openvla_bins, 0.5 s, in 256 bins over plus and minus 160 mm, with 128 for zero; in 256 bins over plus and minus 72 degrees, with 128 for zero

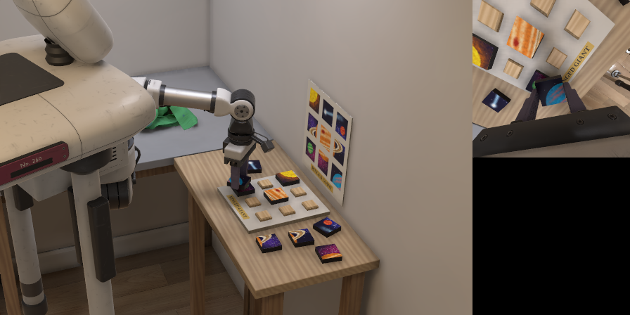R 8 58 1980, -3 85 52, -38 47 -79, 47. Camera 1126, 2 -86 -51

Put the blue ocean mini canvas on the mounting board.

171 171 73 130 70 93 105
